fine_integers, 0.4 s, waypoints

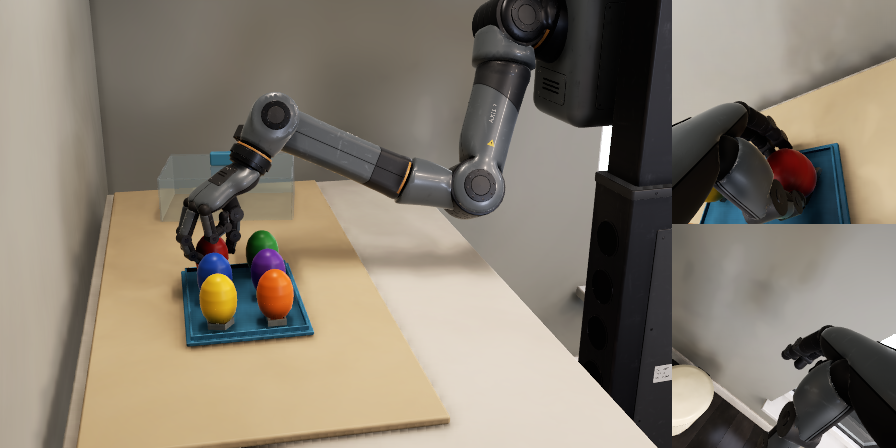R 428 -186 990, 0 0 -100, 100 0 0, 96, tips 17 -13 122, 29 106 123, 6 107 125, -18 107 121. L -50 751 892, 0 2 -100, 36 -93 -2, 42, tips 16 -17 123, 26 -76 125, 6 -76 124, -13 -42 57. Base. Camera -1302 902 1386, 91 -25 -34, -27 -96 -1
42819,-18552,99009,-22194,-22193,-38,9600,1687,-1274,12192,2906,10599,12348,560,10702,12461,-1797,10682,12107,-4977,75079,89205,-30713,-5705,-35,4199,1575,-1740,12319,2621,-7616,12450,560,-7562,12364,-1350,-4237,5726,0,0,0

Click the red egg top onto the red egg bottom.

42797,-18328,99040,-22214,-22205,0,9600,1682,-1267,12195,2905,10594,12350,560,10697,12462,-1797,10677,12109,-4943,75149,87304,-30899,-5842,43,2754,2108,-5448,11133,2419,-5596,12043,560,-5802,11817,-1349,-4322,5703,104,2,-7
